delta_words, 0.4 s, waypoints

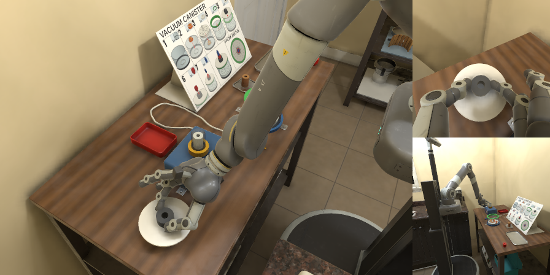R -98 704 401, -66 69 -29, -43 -3 90, 37, tips 0 -32 175, 30 98 175, 0 28 177, -30 99 175. Base. Camera 776, 0 73 68, 100 0 0

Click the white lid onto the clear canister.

R right 20 up 90 away 28 tipright 1 close 14t500523492i500497502m500465486r500500500 B500500500
